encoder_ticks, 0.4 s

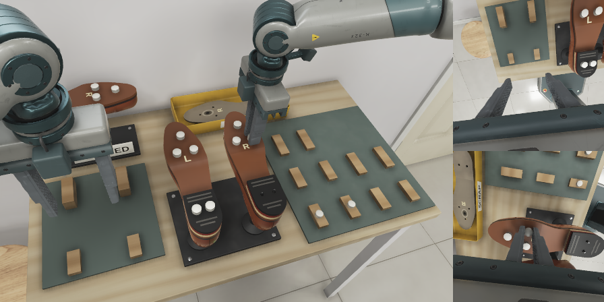R joints 119 1 -110 89 -60 74 -22, 549 104 185, 1 1 -100, -98 -18 -1, 17. L joints 139 77 -103 128 -60 110 -115, 361 413 277, 0 0 -100, 17 -99 0, 77. Torso joints 604. Base. Camera 77 268 736, 61 -14 -78, -14 -99 7
3406,2059,802,3057,1370,2885,1800,17,3624,2930,873,3509,1369,3297,738,77,604,0,0,2048

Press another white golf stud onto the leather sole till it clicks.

3395,2055,795,3057,1365,2879,1802,0,3623,2928,872,3504,1367,3297,735,77,603,0,0,2048
